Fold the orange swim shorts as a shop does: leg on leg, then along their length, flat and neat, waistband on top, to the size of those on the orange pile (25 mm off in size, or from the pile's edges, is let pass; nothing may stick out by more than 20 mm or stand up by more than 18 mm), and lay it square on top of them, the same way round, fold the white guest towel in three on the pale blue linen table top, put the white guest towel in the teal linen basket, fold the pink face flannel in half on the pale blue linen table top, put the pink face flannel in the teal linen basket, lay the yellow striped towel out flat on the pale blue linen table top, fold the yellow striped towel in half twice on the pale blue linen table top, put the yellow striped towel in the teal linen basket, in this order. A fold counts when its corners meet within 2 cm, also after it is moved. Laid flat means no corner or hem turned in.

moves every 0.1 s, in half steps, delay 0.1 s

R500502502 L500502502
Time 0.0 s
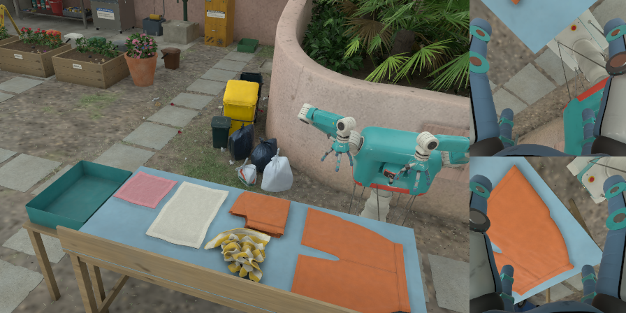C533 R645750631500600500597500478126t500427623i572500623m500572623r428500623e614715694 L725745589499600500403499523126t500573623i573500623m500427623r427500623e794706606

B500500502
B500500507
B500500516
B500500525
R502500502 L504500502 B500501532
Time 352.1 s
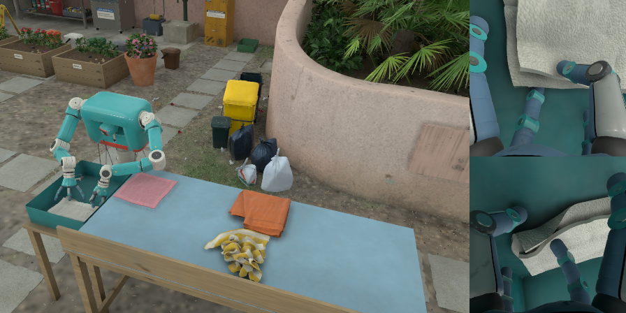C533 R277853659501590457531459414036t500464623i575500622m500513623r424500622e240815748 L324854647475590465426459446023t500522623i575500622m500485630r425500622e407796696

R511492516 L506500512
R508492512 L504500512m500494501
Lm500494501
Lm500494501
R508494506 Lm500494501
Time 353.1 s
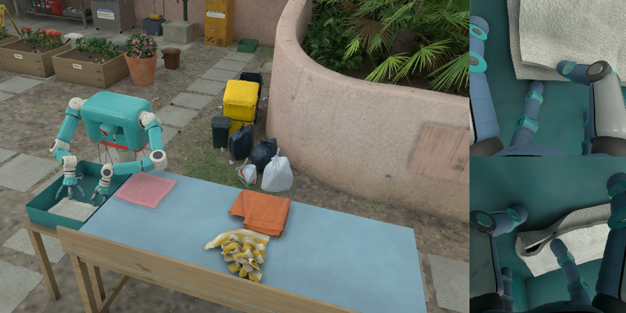C533 R277853662501590457531459414036t500464623i575500622m500513623r424500622e239817749 L325853649475590465426459446025t500522623i575500622m500483631r425500622e409796696

R508468508502494500500 L502476506m500494501
R508462508502492500500 L500468506502502500500m500494501
R508462506502492498500 L500470504504504500500m500494501
R508472504502492498500 L500482502504504498500m500494501
R508480498500490500500 L498490498504502498500m500494501
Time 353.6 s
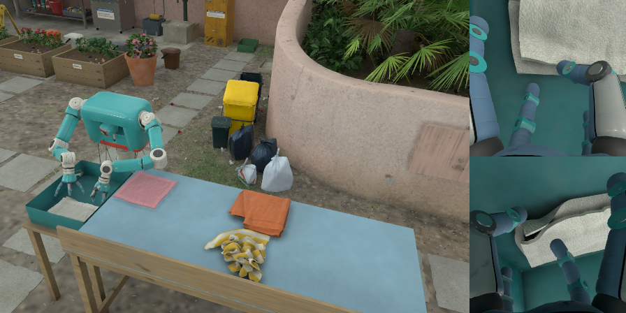C533 R277847662502592460534461414036t500464623i575500622m500513623r424500622e238814747 L325847649475591468425461446033t500522623i575500622m500475632r425500622e409792695

R508482492500490500500 L494492492504502500500m500494501
R507482484500490498500 L492494486504502500500m500494500
R509480476500488498500 L487496482504504498500m500494500
R513474468498486498500 L481494477504504498500m500494500
R519466461494484498500 L475494475504506500500
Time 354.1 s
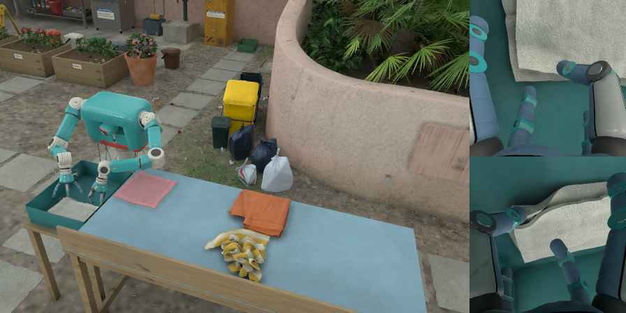C533 R276845657505593464539465415036t500464623i575500622m500513623r424500622e240808744 L324846645476593472423464447038t500522623i575500622m500470632r425500622e405790694

R525460463492482496500 L475494477502506500500m500494500
R533456473490482496500 L478494487500508500500m500494500e426498488
R538454485488484496500 L480496499m500494500e436490490
L486494508500506502500m500494500e446496494
Lm500494500
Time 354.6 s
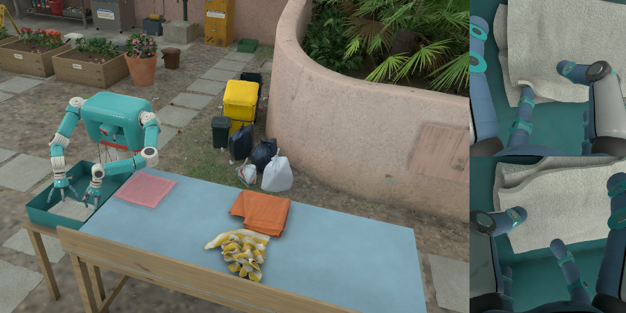C533 R273845647506594467543467416036t500464623i575500622m500513623r424500622e247799739 L319845637477594475422467448043t500522623i575500622m500466633r425500622e397787691

Lm500494500
Lm500494500
Lm500494500
Lm500494500
R548448510 Lm500494499
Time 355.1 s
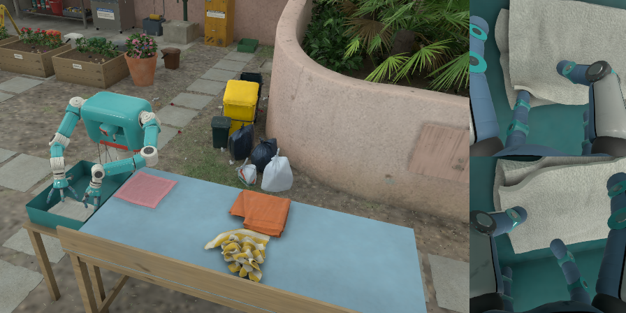C533 R273845647506594467543468416036t500464623i575500622m500513623r424500622e247798738 L319845636476594475422466447051t500522623i575500622m500457632r425500622e397786691

Lm500494499
Lm500494499
Lm500494499
Lm500494499
Lm500494499
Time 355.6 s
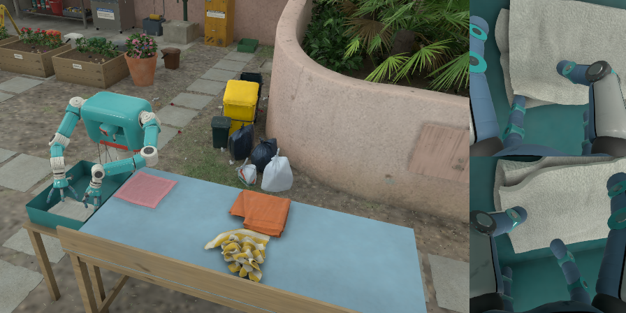C533 R273845647506594467543467416036t500464623i575500622m500513623r424500622e247799739 L319845636476594475422466447059t500522623i575500622m500449631r425500622e397786691

Lm500494498
Lm500494498
Lm500494498
Lm500494499
L491496522
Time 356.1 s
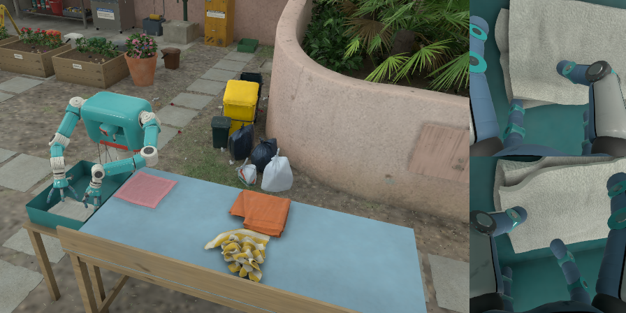C533 R273845647506594467543467416036t500464623i575500622m500513623r424500622e247798739 L319845636476594475422466447064t500521623i575500622m500444630r425500622e397786691

L495496526m500494498
L501496530500504500500
L503494532m500499500
L503492530m500502500
L503490526m500501500
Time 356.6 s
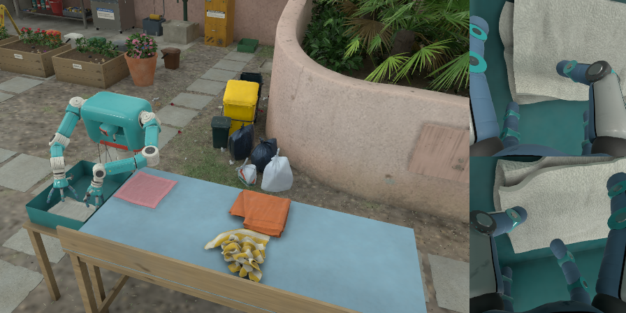C533 R273845647506594467543467416036t500464623i575500622m500513623r424500622e247798739 L321845638477594475422467447071t500521623i575500622m500437628r425500622e399786691

L499484524500504502500
L497476522m500502500
L497474518m500503501
L495478516m500504501
R546450509 L490486512m500503500
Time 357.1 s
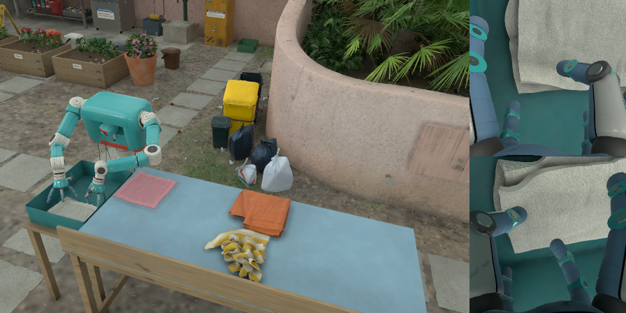C533 R273845647506594467543467416036t500464623i575500622m500513623r424500622e247798739 L323841640476594475422466447068t500521623i575500622m500440629r425500622e402784692

L482492509m500502500
L476496505m500502500
L470496503500506500500m500503500
L466498505500508500500e420504491
L464500507m500504500e420478491
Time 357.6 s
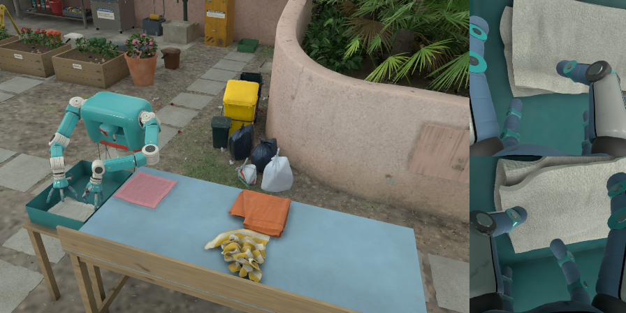C533 R273845647506594467543467416036t500464623i575500622m500513623r424500622e247798739 L320839637477594475422467447063t500521623i575500622m500445629r425500622e398783691

L470498509m500504500e424460490
L478496515m500504500e428464492
L487500520500506500500m500504500e436484496
L489506524m500504500e442508498
L489510530e446526498
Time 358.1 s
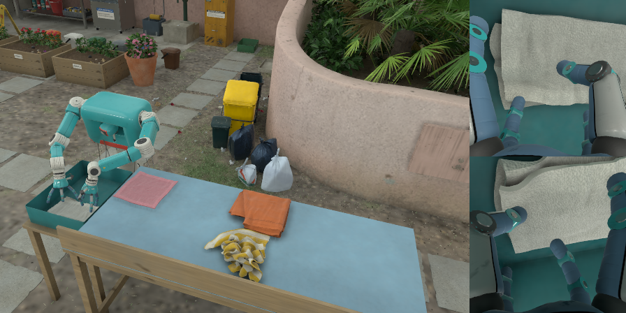C533 R273845647506594467543467416036t500464623i575500622m500513623r424500622e247798739 L316840634476594475422466447058t500522623i575500622m500450629r425500622e391769689

L489510532m500503499
Lm500503499
Lm500503499
Lm500504499
Lm500495498
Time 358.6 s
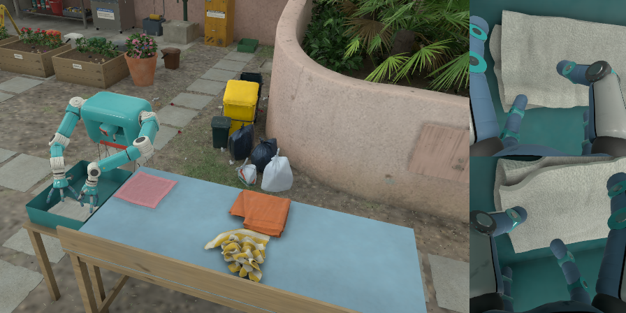C533 R273845647506594467543467416036t500464623i575500622m500513623r424500622e247798738 L316841633476594475422466447052t500522623i575500622m500456628r425500622e391768689

Lm500495498
Lm500497498
Lm500501499
Lm500503499
Lm500503499
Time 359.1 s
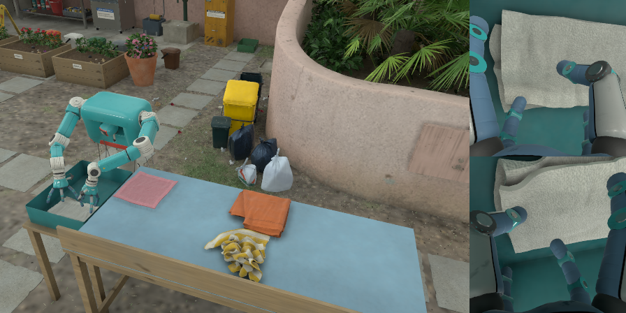C533 R273845647506594467543467416036t500464623i575500622m500513623r424500622e247798738 L316841633476594475422466447054t500522623i575500622m500454626r425500622e391768689

Lm500503499
Lm500503499
Lm500503499
Lm500503499
Lm500502499
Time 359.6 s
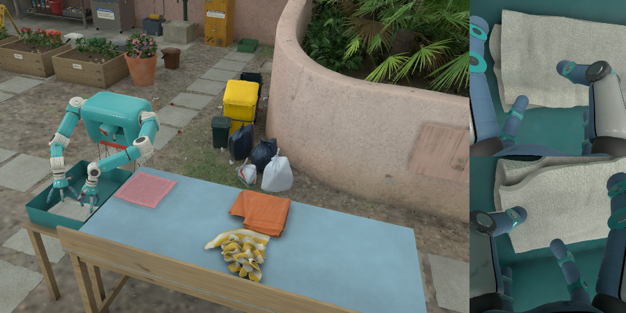C533 R273845647506594467543467416036t500464623i575500622m500513623r424500622e247798738 L316841633476594475422466447050t500522623i575500622m500458624r425500622e391768689

hold
hold
R548452508 L491504532
R548454508 L493508532
R550456508 L497512532
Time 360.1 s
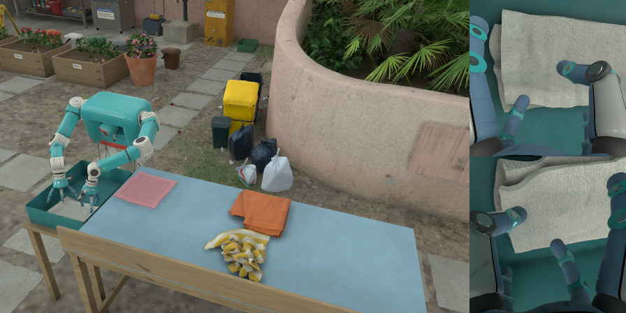C533 R273845647506594467543467416036t500464623i575500622m500513623r424500622e247798738 L316841634476594475422466447048t500522623i575500622m500461623r425500622e391768689

R548458508 L497514532
R548458508 L499516532
R548458510 L499516532
R548460512 L499516530
R546460515 L499516530
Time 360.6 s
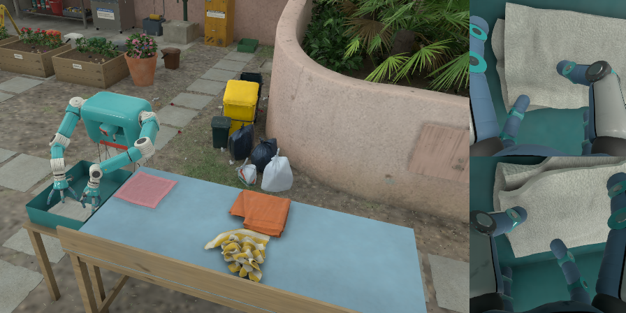C533 R273847647506594467543468416036t500464623i575500622m500513623r424500622e247799739 L318844634476594475422467447048t500522623i575500622m500461623r425500622e392770689

R544460515 L499516530
R544460513486486494500 L497516532
R544462513 L497516532502504500500
R542462515 L499516530
R542460515488488496500 L501514530
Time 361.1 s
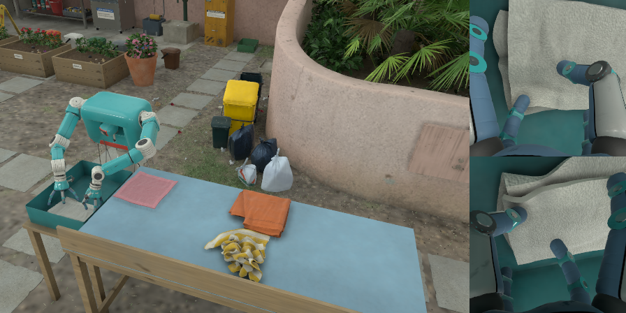C533 R273850648506594467543467416036t500464623i575500622m500513623r424500622e246802740 L319849636476594475422467447048t500522623i575500622m500461623r425500622e394772689

R542462513 L499512530
R542462513 L499510528
R540460511 L497508528
R540458509 L495506526
hold
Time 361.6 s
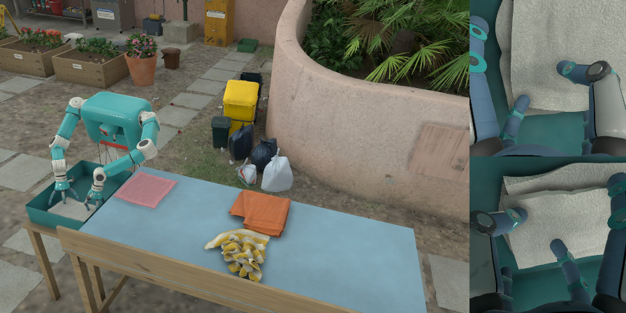C533 R272852650506594467543467416035t500464623i575500622m500513623r424500622e244804741 L321851637476594476422467447047t500522623i575500622m500461623r425500622e395773689

hold
hold
L495500522500504500500
hold
hold
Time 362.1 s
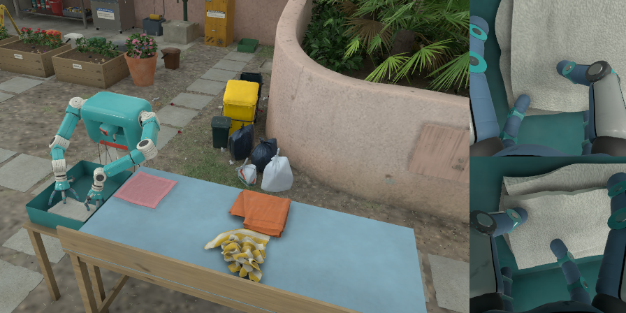C533 R272852650506594467543467416035t500465623i575500622m500513623r424500622e244804741 L321851637476594475422467447046t500522623i575500622m500462623r425500622e395773689

R540460505 L493502522
hold
hold
R542456507
L493500522
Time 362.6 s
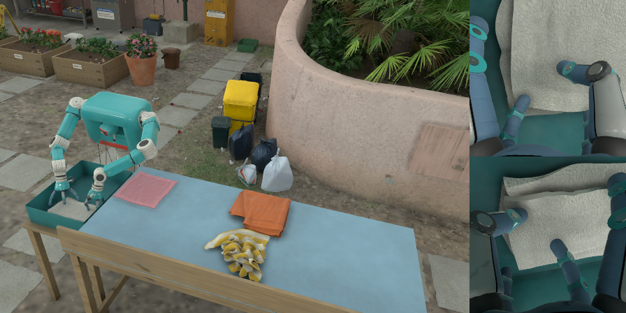C533 R272852650506594467543468416035t500465623i575500622m500513623r424500622e245804741 L321851637476594475422466447046t500522623i575500622m500462623r425500622e395773689

R542450507 L493494524
R540444509 L491486524
R540438509 L489480526
R540436511 L489476526
R540434511490490496500 L489472526
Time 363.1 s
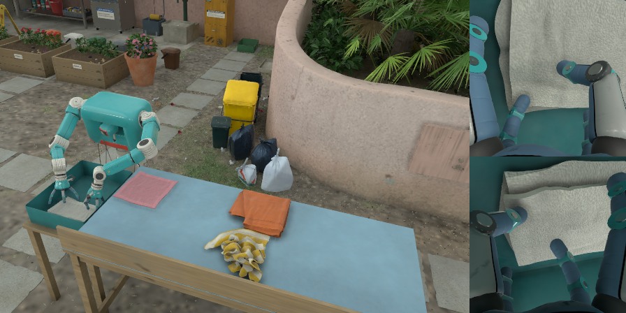C533 R273849650506594467543467416036t500464623i575500622m500513623r424500622e244804741 L320849638476594475422466447047t500522623i575500622m500461623r425500622e396772690

R540436511 L489472526
R538438511 L489474526
R536438511 L489476524
R536442509 L489478524
R536448509 L493484524
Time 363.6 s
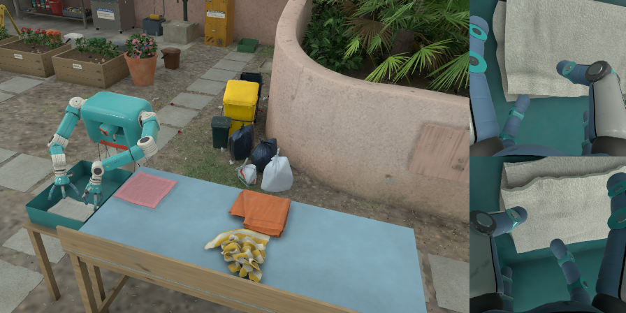C533 R274842651506594467543467416036t500464623i575500622m500513623r424500622e243802740 L319841639476594475422466447047t500522623i575500622m500461623r425500622e396768690

R534458511 L495492520
R532464511490490498500 L495498518
hold
hold
R532456511494492496500 L497490522502502498500
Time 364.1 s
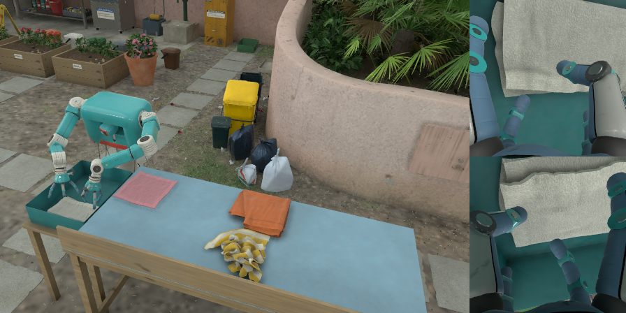C533 R274839651506594466543467416036t500464623i575500622m500513623r424500622e243801740 L318839640476594475422466447047t500522623i575500622m500461623r425500622e396767690

R532442513496496496500 L497478524506498496500
R535428517500502498500 L497464526508496494500e448500496
R537422521502504498500 L497458530510496494500
R539422525502504496500 L499458534512494492500
R541426527502504496500 L501466536512494492500
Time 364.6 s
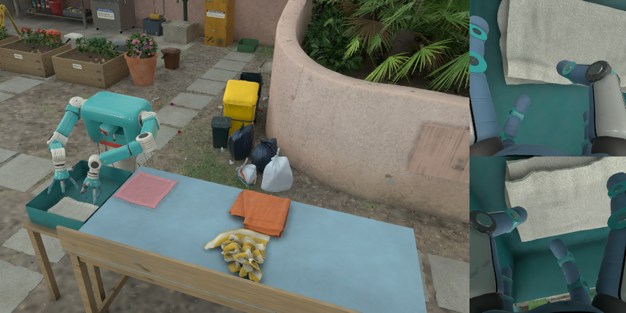C533 R274832653504596473536473410036t500464623i575500622m500513623r424500622e245795738 L319832641481596478424471442047t500522623i575500622m500461623r425500622e395761690

R541432527502504498500 L499470536512494492500
R543436527502504498500 L501474538512494492500
R545440529502504496500 L501476538512494492500
R547440531502504496500 L503478540512494492500
R549444532502502498500 L505480542514494490500
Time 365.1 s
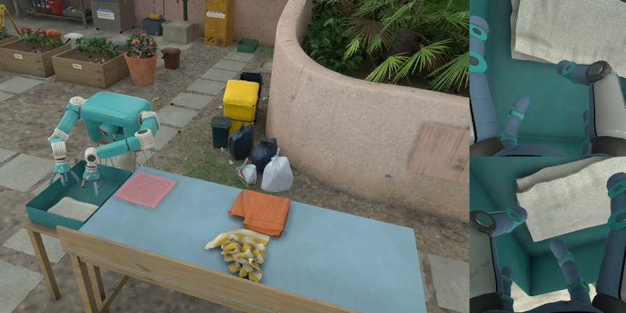C533 R277823657501599485521485403036t500464623i575500622m500513623r424500622e249788735 L320823645489599487430483431047t500522623i575500622m500461623r425500622e393757691

R553446534500502498500 L509484542514494490500
R553450534500502496500 L509488542512494492500
R553454534500502496500 L509490542512494492500
R551458532498500496500 L509494538510496492500
R545462527494496496500 L505500534508500494500
